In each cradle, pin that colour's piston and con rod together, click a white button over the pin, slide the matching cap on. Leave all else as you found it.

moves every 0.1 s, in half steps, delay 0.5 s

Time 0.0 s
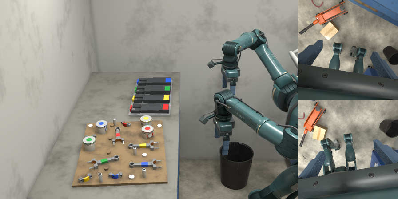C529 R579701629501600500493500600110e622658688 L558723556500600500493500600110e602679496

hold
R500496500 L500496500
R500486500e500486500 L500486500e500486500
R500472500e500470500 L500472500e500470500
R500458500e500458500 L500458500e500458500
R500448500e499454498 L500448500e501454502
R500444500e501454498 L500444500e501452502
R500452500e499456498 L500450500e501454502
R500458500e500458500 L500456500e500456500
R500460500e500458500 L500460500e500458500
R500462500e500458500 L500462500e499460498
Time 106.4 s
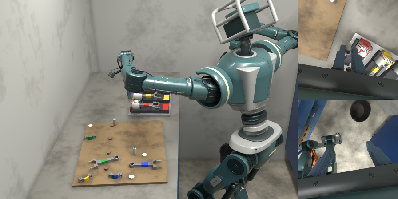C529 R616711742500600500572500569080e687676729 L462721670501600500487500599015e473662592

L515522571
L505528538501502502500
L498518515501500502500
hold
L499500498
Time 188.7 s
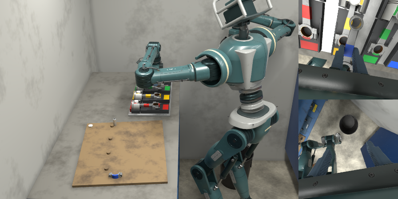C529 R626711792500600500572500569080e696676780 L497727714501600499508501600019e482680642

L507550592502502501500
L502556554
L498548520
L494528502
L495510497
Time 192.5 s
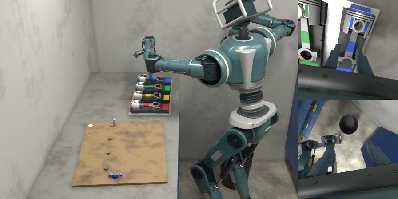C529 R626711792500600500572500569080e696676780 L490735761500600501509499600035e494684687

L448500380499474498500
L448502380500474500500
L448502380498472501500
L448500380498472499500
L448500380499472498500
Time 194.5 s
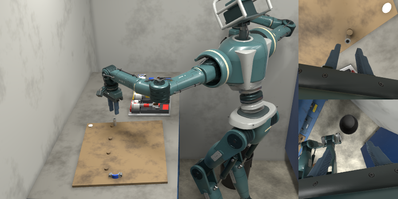C529 R626711792500600500572500569080e696677780 L442733648501600500438500578035e498678598

L502536499
L502544499
L500538500
L500522500
hold
hold
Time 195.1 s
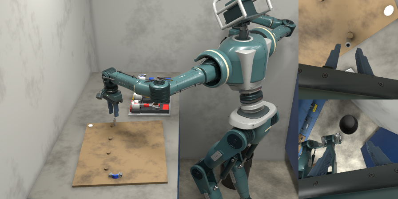C529 R626711792500600500572500569080e696677780 L442737647500600499437501578035e498679598

L500500500500500500465
hold
L500500500
hold
hold
hold
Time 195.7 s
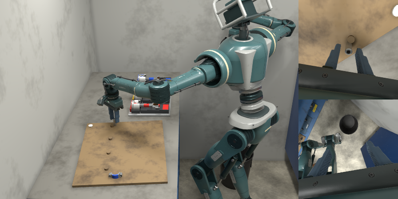C529 R626711792500600500572500569080e696677780 L442743647500600499437501578035e498679598

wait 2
L500478500
L501454502
L504426513500502500500
L509412531500506500500
L520418565500512500500e479492525
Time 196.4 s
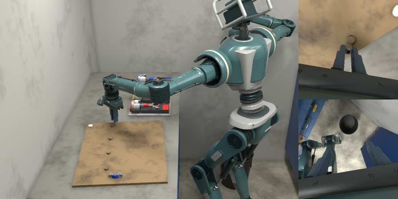C529 R626711792500600500572500569080e696677780 L442743647500600499437501578015e498679598

L529438596500518500500e468492545
Re502498499 L536464617500522500500e462494560
L538486622500522500500e460502569
L536496625500524500500e461502577
L537500627500526500500e464500586
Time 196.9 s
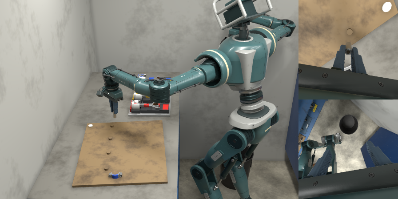C529 R626711792500600500572500569080e696676780 L443727651500600499439500580015e496678600

L539500626502528499500
L539500626502528499500
L538500624500528500500
L538500624500528500500
L539500626500528500500e494494611
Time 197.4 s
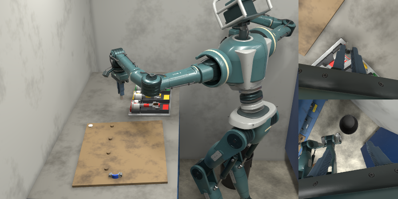C529 R626711792500600500572500569080e696676780 L451721678500600499455501589015e488677614

L537500627502528499500e502492615
L536498625502526499500e514492615
L538500624500524500500e525494616
L539500626501524502500
L538502624501522502500
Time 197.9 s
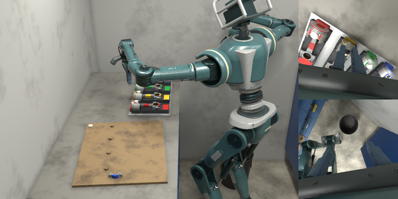C529 R626711792500600500572500569080e696676780 L462721714500600499481501598015e482677647

L535508613502516501500
L529514596502512501500
L520522565
L509528537500502500500
L502520514
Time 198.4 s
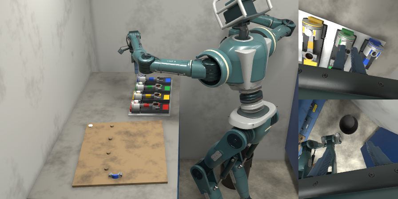C529 R626711792500600500572500569080e696676780 L471721744500600499501501600015e487676672

hold
hold
hold
L498510501
L498522501
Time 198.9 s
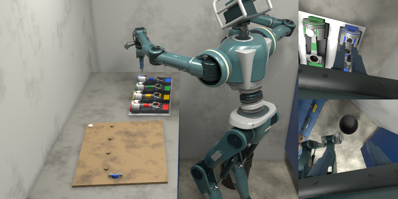C529 R626711792500600500572500569080e696676780 L477725765500600499511501599015e499676694

L500528500
L500528500
L499528498
L500526500
L500524500
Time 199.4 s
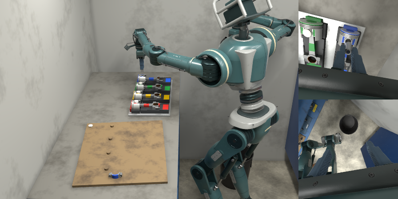C529 R626711792500600500572500569080e696676780 L477726766500600500511501599015e500677695

L500522500
L500514500
hold
L500500500
hold
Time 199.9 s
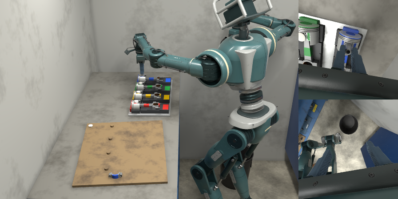C529 R626711792500600500572500569080e696676780 L477734766500600499511501599015e500681694

L500500500498500501518
hold
L500500500500500500500
L500500500
hold
hold
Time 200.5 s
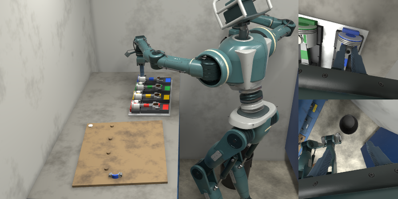C529 R626711792500600500572500569080e696676780 L477737766500600499511501599015e500682694

L500482500
L500464500e498476501
L500456500
L500464500
L500478500
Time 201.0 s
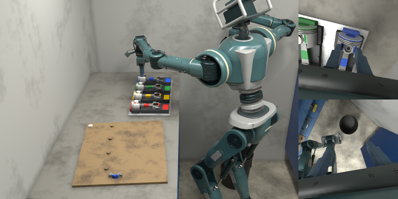C529 R626711792500600500572500569080e696676780 L477737765500600499511501599033e500682695

hold
hold
hold
B499502495
B496508481
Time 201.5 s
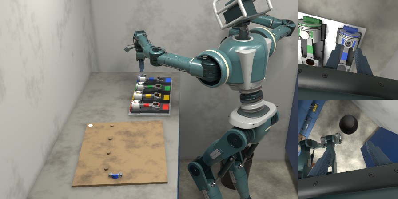C529 R626711792500600500572500569080e696676780 L477729766500600499511501599033e500678695

B494516463
B492522450
B491523448
B492519457
B496511475
hold
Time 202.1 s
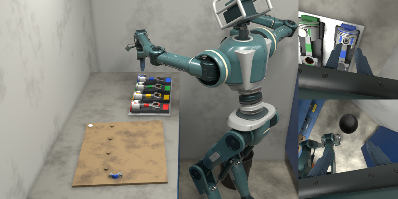C529 R630711788500600500576500565080e700676772 L481728769500600499516501599033e500678697

hold
hold
hold
hold
hold
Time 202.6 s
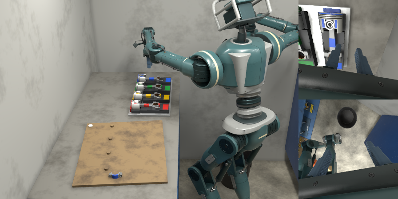C529 R640711777500600500583500556080e708676753 L490728777500600499528501596033e500678703

L488500483500498500503
L475500460500494500500
L458500431500490500500
L446500414500486500500
L437500398500482500500
L433500391500478500500e435502390
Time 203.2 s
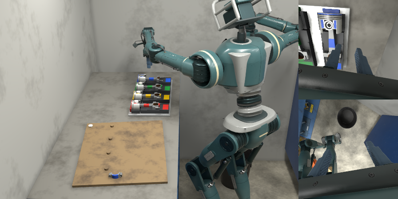C529 R640711777500600500583500556080e708676753 L489728777500600499528501596033e499678703

L431500385499476498500
L431500385499476498500
L432500387500474500500
L432500387498472501500
L432500387500472500500e485494396
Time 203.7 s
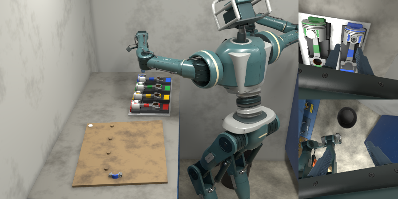C529 R640711777500600500583500556080e708676753 L478728759499600499518501598036e484680685

L431500385499472498500
L429500386500472500500
L430500388500472500500
L432502387498472501500
L432500387500472500500
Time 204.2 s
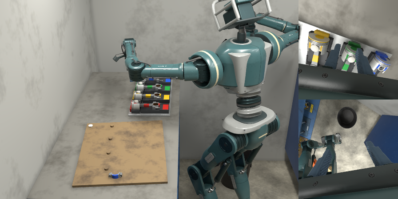C529 R640711777500600500583500556080e708677753 L461728729499600500495500600036e473681656

L432500387500472500500
L431500385500474500500
L431500385498474501500
L432500387500476500500
L432504389500478500500
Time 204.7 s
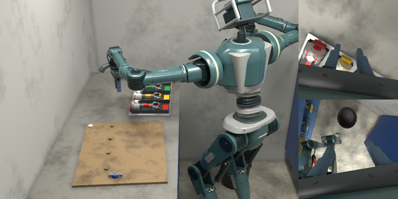C529 R640711777500600500583500556080e708676753 L443728699500600500470500595036e473680631

L432510389500480500500
L440524401498484501500
L452536419498488501500
L471544453
L486542481
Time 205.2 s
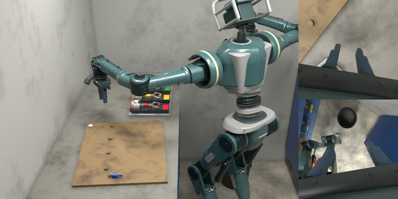C529 R640711777500600500583500556080e708676753 L425728670500600500448500586036e477679616

L498526499
hold
hold
L500500500
L500502500
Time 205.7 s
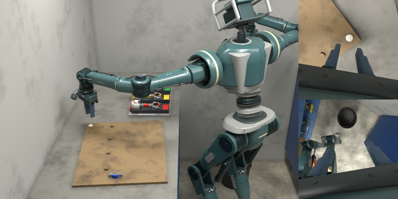C529 R640711777500600500583500556080e708676753 L411735647500600499438501578036e478679614

L498514501
L498528501
L499538502
L499542502e497502505
L498538501
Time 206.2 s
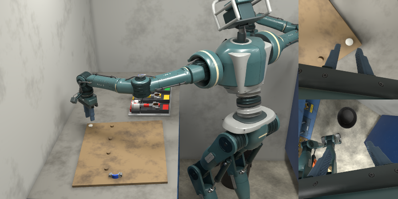C529 R640711777500600500583500556080e708676753 L411738647500600499438501578036e478680614

L498530501
L500518500
hold
hold
hold
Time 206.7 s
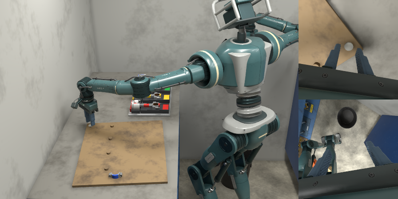C529 R640711777500600500583500556080e708676753 L411747647500600499438501578036e478681615

hold
L500500500500498500464
hold
hold
hold
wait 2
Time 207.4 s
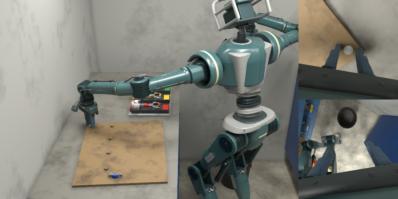C529 R640711777500600500583500556080e708676753 L411750647500600499438501578030e477682616

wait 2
L500476500
L503450503500502500500
L512420517500504500500
L523408541500508500500
L541420573500512500500
L556448600499518498500
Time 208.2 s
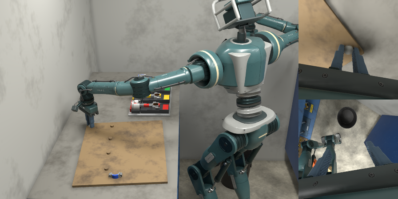C529 R640711777500600500583500556080e708676753 L411749647500600499437501578020e477682616

L565476616499522498500
L569492621499522498500
L571500622499524498500e483500547
L571500622501526498500e484496555
L569500621502526499500
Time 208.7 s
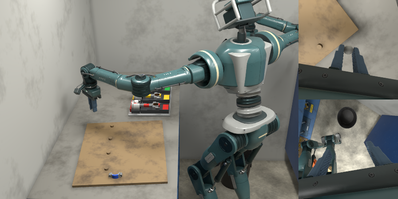C529 R640711777500600500583500556080e708676753 L417730658500600499443500582020e478679614

L569500621500528500500
L569500621500528500500
L569500623501528498500
L569500621501526498500
L569500621499526498500
